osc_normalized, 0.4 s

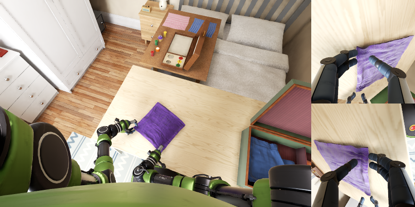R 278 19 38, 50 -13 -86, -71 50 -49, 24, tips 0 -21 146, 12 20 147, -12 20 147. L 408 204 39, 29 -42 -86, 72 -50 49, 25, tips 0 22 145, 12 -20 146, -12 -20 147. Base. Head 8 62. Camera 96 10 1029, 46 7 -88, 14 -99 0

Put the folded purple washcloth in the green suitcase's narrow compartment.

[-0.079, 0.056, 0.222, 0.112, 0.180, 0.000, 0.62, 0.000, 0.000, 0.000, 0.000, 0.000, 0.000, 0.000, 0.000, 0.000, -0.079, 0.055, 0.215, 0.117, 0.167, 0.000, 0.62, 0.000, 0.000, 0.000, 0.000, 0.000, 0.000, 0.000, 0.000, 0.000, 0.000, 0.000, 0.000, 0.000, 0.000]
